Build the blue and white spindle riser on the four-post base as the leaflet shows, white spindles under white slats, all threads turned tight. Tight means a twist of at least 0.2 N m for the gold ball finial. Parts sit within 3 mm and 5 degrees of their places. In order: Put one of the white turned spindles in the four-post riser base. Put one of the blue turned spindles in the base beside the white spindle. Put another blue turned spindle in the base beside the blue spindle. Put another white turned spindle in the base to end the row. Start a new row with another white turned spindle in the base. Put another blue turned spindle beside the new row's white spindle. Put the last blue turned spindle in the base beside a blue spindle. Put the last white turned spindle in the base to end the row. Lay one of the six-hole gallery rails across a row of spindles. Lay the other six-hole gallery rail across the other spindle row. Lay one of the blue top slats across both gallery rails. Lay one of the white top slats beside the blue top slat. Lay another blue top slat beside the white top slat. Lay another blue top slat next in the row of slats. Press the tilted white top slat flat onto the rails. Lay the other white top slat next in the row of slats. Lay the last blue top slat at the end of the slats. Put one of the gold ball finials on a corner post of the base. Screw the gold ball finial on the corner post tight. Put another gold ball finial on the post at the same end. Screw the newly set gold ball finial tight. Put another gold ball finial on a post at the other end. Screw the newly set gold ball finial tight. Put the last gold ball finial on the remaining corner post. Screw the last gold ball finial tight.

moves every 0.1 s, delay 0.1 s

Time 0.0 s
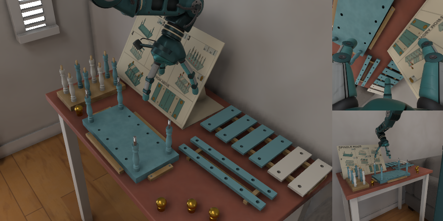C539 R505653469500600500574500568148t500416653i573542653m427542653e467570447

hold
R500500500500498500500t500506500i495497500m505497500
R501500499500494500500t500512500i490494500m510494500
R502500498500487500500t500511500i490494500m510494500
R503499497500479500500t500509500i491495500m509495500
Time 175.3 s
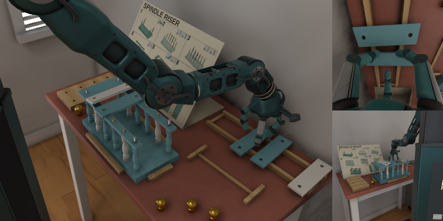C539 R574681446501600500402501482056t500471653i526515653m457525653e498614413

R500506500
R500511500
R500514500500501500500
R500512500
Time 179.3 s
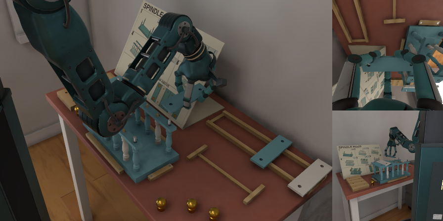C539 R519654454492599510401494485051t500473653i524514654m460523652e467629404

R448497484503500503500
R450498484503501503500
R454501486502501503500
R463505488501500503500
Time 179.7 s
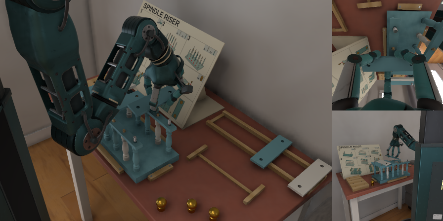C539 R494652446489598516401491486051t500473653i524514654m460523652e452632389

R472507491501500502500
R483508495
R492508498501500501500
R497505499
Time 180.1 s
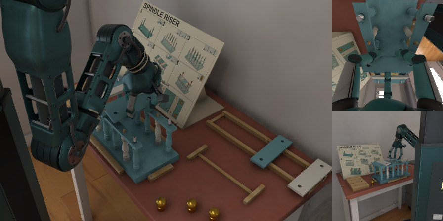C539 R484655443487598517402490486051t500473653i524514654m460523652e448632381

R499502500500500501500
hold
hold
R500501500
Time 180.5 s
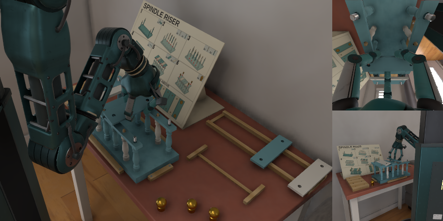C539 R483656443486598517402489486051t500473653i524514654m460523652e448632380

R500502500499500500500
R500503500
R500503500499500501500
R500504500
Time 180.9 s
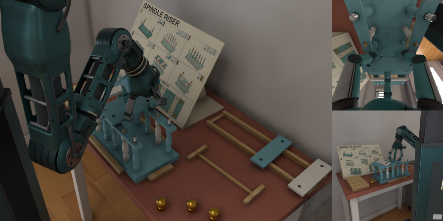C539 R483657443486598516402489486051t500473653i524514654m460523652e448632380

R500503500
R500502500
R500501500
R500501500
